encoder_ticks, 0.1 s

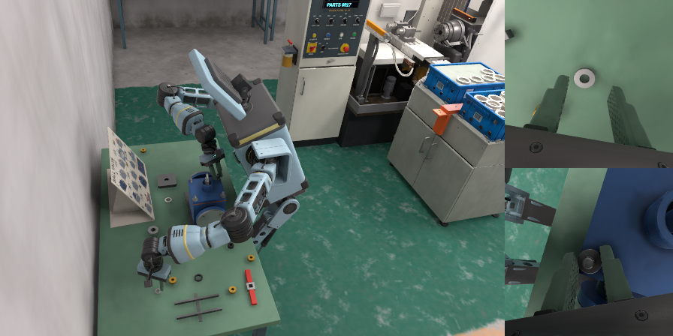R joints 123 12 -97 133 -87 56 1, 211 58 169, -21 35 -91, 87 50 -1, 24. L joints 111 60 -106 73 94 -71 -109, 540 496 42, 1 0 -100, 86 -51 1, 41. Torso joints 429. Base. Camera 525 1415 1357, -26 -73 -63, -96 27 8
3451,2180,941,3567,1054,2683,2063,24,3314,2736,837,2876,3123,1243,810,41,429,0,0,2048

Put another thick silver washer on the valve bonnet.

3464,2183,967,3564,1087,2695,2055,34,3284,2733,838,2870,3118,1271,809,41,429,0,0,2048
